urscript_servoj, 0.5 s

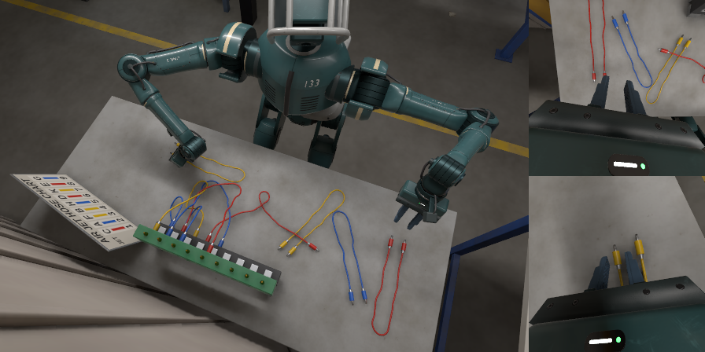R joints 98 56 -127 121 -112 99 166, 338 -370 832, -9 -62 -78, -99 13 1, 29. L joints 143 96 -118 119 -88 95 13, 373 429 1039, 34 -5 -94, -18 -98 -1, 28. Torso joints 351. Base. Camera 742 191 1935, -36 -18 -91, -37 93 -3
servoj([1.7046, 0.9741, -2.2125, 2.1161, -1.9529, 1.7357, 2.8999]) # right
rq_move(189) # right
servoj([2.5015, 1.6777, -2.0603, 2.0696, -1.5301, 1.6568, 0.2336]) # left
rq_move(190) # left
set_torso([0.351])
set_base([0.000, 0.000, 0.0000])

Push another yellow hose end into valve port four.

servoj([1.6718, 0.9800, -2.2287, 2.0943, -1.9937, 1.7023, 2.8929]) # right
set_base([0.000, 0.000, 0.0001])
